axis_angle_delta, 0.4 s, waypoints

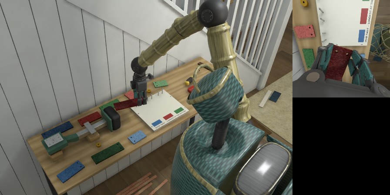R 631 -181 153, -1 0 -100, -90 44 1, 55. Camera -238 686 1289, 51 -53 -68, -72 -69 1

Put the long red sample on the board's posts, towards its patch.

position: 1.4 -5.2 -0.1; rotation: 0.01 0.00 1.00 41.7; gripper: 4.5
